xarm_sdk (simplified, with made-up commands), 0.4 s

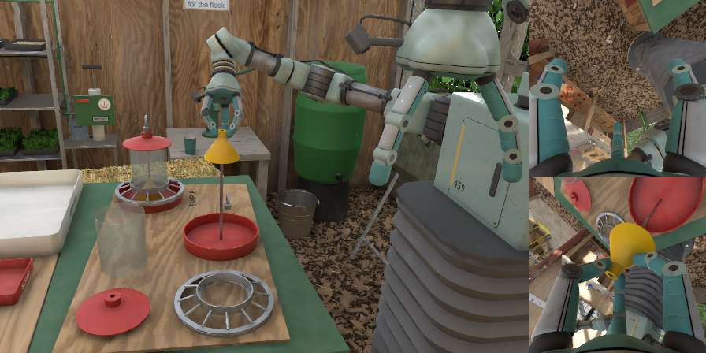R 549 -364 309, 5 59 -81, -94 -25 -24, 29, tips 0 -18 146, 29 17 147, -12 11 146. L 370 261 468, 0 0 -100, 0 -100 0, 142, tips 0 82 147, 71 -41 147, -71 -41 147. Base. Camera 618 672 616, -16 -91 -37, -99 15 5
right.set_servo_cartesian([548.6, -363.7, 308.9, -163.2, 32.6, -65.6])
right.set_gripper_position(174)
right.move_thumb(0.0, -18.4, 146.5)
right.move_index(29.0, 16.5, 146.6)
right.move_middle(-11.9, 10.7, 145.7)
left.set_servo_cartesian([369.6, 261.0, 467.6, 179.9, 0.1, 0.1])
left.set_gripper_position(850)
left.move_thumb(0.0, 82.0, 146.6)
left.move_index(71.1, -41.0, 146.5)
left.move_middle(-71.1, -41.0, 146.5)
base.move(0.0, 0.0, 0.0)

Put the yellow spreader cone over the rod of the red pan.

right.set_servo_cartesian([548.1, -363.5, 300.7, -163.2, 32.6, -65.6])
right.set_gripper_position(85)
right.move_thumb(0.0, -10.4, 143.2)
right.move_index(29.3, 16.6, 146.7)
right.move_middle(-5.7, 1.5, 141.2)
left.set_servo_cartesian([369.7, 261.0, 467.6, 179.9, 0.2, 0.1])
base.move(-0.1, 0.0, 0.0)
